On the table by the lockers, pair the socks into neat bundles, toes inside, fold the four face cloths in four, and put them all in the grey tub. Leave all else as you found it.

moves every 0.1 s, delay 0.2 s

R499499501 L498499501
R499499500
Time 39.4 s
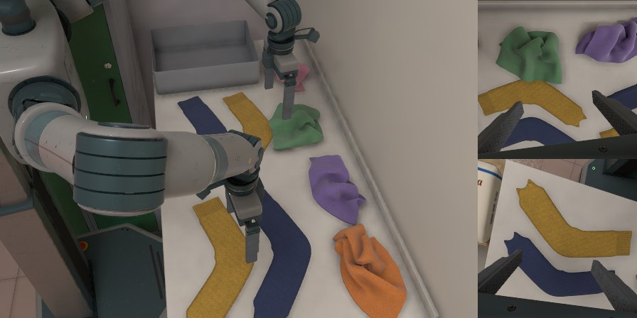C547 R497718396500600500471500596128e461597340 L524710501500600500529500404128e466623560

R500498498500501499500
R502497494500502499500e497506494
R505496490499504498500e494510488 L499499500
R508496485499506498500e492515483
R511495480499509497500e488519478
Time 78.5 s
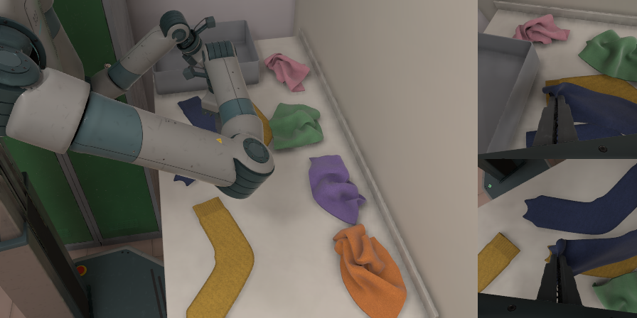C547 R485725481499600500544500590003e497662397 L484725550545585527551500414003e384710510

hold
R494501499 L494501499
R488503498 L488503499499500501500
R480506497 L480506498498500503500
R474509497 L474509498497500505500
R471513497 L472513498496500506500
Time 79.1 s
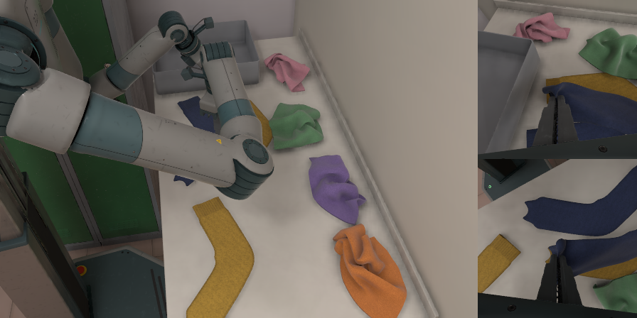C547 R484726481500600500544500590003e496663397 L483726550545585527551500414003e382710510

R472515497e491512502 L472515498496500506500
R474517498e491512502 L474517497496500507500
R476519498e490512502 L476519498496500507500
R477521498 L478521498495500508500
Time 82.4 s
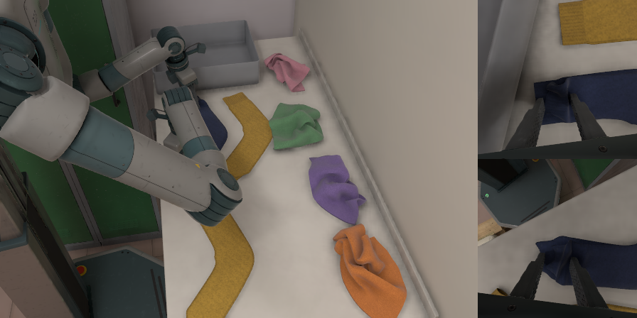C547 R459755476500600500544500590046e482681395 L457755553515598509552500414048e372710515

hold
hold
hold
hold
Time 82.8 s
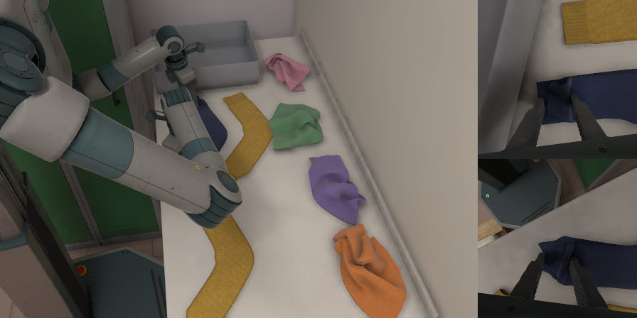C547 R458755475500600500544500590046e482681394 L457755554515598509552500414048e371710515

R500500501
R501501503
hold
R501500502
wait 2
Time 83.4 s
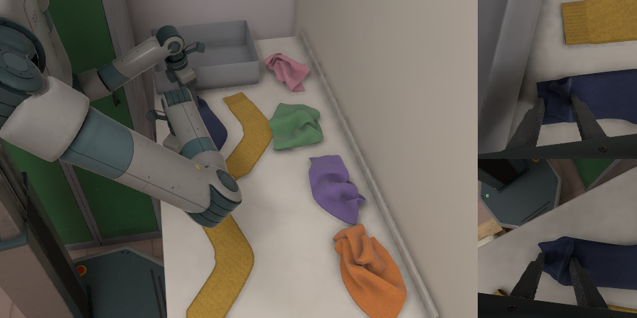C547 R458755476500600500544500590046e481681395 L457755554515598509552500414048e371710515

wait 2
R499501499
R499502499
R499503499
R499503499
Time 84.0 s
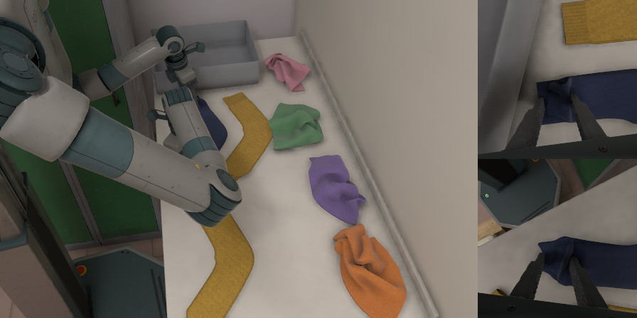C547 R459755477500600500544500590046e481681395 L457755554515598509552500414048e371710515

R499503499
R500503499499500500494
R500503500
R501503501499500500493
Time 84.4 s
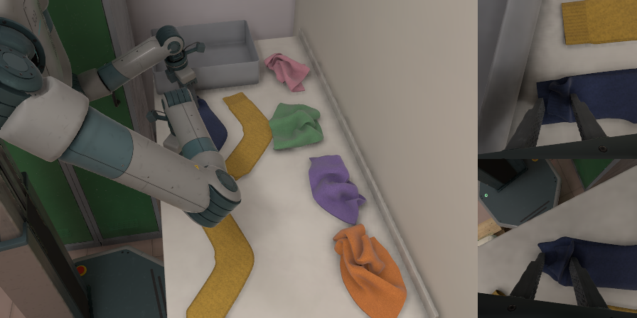C547 R459756477500600501544499590046e481681395 L457755554515598509552500414048e371710515

R501502502
R501502502500500500494
R502503503
R502502503499500501494
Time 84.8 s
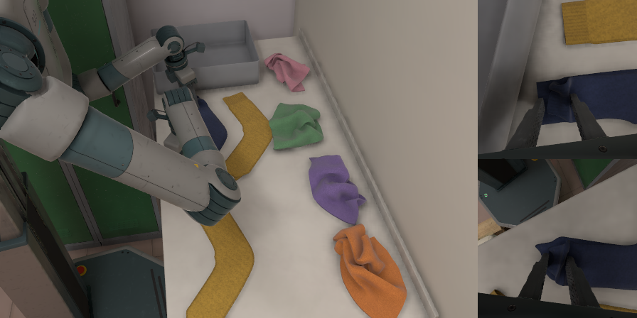C547 R459756478500600501544499590027e481681396 L457755554515598509552500414048e371710515

R502502503
R502502503499500500493
R502503503
R502502503500500500496
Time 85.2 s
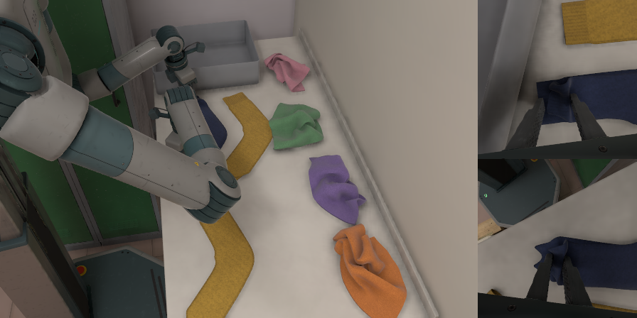C547 R460756479500600500544500590013e481681397 L457755554515598509552500414048e371710515

R502502504
R502502504500500500495
hold
R501502502
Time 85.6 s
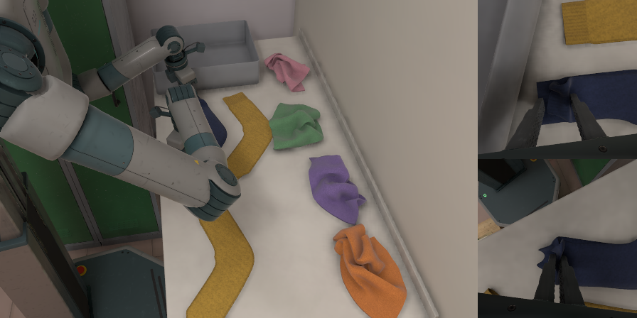C547 R460756480500600500544500590004e481681399 L457755554515598509552500414048e371710515

hold
hold
hold
hold
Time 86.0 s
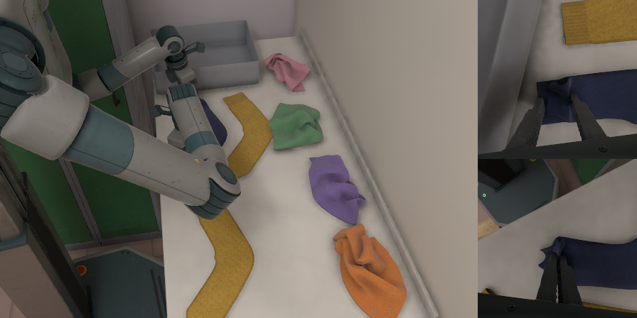C547 R461756481500600500544500590004e481681399 L457755554515598509552500414048e371710515

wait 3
R501497502500499500500
R502490506501498500500
R503482513502497499500
R503475518503496499500
R504472523503495499500
R504472527503494499500
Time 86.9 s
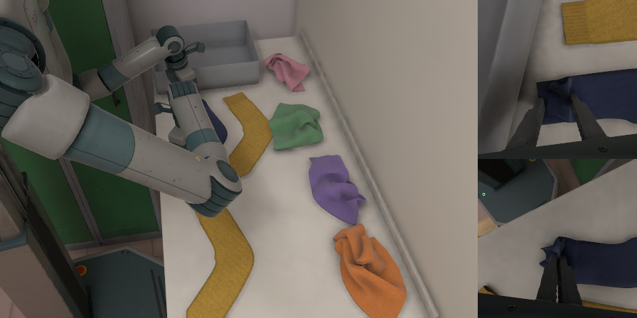C547 R461753483500600501542499591004e482680400 L457755554515598509552500414048e371710515

R506476531504493499500e507484524
R506481533504492499500
R507486535505492498500
R507491536505492498500
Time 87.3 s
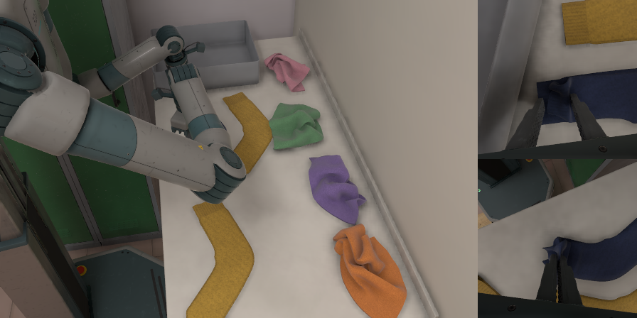C547 R463745492501600504536496593004e484676407 L457755554515598509552500414048e371710515

R507497537506492498500
R507503537506491499500
R507510535505492499500
R507515532505492498500e493497520
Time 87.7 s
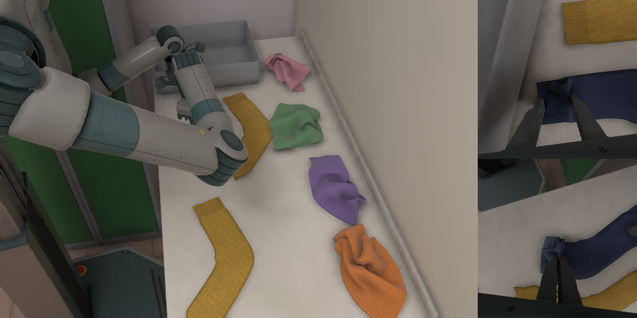C547 R466742504502600509528490596004e484672415 L457755554515598509552500414048e371710515

R506519527504494498500
R504520521504495499500
R502519515503496499500
R501515510
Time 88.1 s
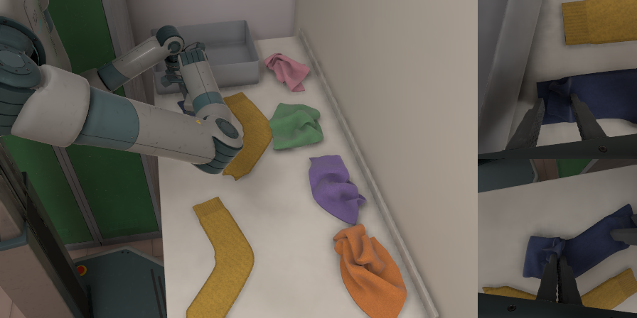C547 R469747516503599515518485597004e481671423 L457755554515598509552500414048e371710515

R501509505
hold
R500501500
R499500499501499500500
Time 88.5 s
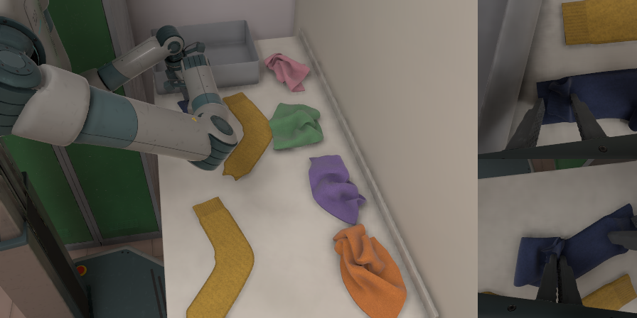C547 R470752519503599516516483597004e479673425 L457755554515598509552500414048e371710515

hold
hold
hold
R503501503500500500510
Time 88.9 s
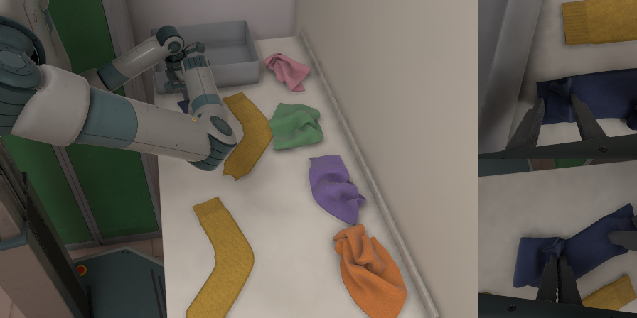C547 R470752520503598517515483597004e479673425 L457755554515598509552500414048e371710515

R506502507500500500523
R507501511
R506499513500500500509
R504497514
